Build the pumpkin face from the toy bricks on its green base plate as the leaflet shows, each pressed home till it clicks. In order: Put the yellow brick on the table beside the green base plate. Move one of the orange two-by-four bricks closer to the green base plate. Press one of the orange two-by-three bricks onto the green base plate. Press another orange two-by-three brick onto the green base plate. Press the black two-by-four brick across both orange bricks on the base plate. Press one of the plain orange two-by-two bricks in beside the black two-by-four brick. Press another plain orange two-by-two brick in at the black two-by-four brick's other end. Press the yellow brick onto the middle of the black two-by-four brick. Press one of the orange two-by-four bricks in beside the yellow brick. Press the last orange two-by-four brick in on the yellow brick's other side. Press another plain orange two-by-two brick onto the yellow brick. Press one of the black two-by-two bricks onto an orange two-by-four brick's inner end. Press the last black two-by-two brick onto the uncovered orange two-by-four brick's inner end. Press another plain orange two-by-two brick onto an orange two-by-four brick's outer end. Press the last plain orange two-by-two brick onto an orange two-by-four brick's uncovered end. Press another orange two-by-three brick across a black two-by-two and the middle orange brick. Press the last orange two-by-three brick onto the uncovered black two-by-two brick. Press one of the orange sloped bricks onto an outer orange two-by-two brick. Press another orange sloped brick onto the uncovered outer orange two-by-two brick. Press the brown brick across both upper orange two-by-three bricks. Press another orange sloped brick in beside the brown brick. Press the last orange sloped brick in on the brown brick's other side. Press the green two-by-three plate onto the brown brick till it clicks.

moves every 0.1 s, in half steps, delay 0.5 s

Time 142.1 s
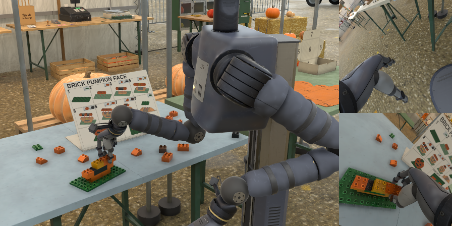C520 R441665590501600501440500580016t513524624i519566626m506545563r490543556l478542551e522646607 L517682472506600503597494525096t515512623i521394624m504394625r487393622l472396602e613609487

R505490623498486499500t500495500i499506499m500499507r500498507l501498506e540476589
R511502635498486499500m500500506l501499503e560470590
R520506636499484502500m500501504r500500503l501498503e576462589
R529508634501484503500r500500502l501499503e586454581
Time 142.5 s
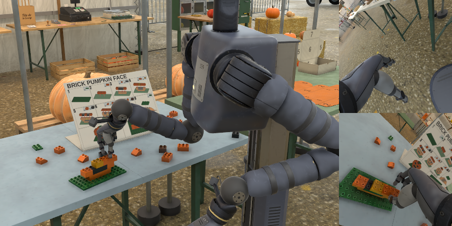C520 R441658595501600501438500578024t515519624i517573626m506544564r490542557l478542551e520645610 L517682472506600503597494525096t515512623i521394624m504394625r487393622l472396602e613609487

R537508632502482501500m500500501r500500502
R542508631500482500500m500500501r500500502
R552508628500482500500
R562510623502482501500
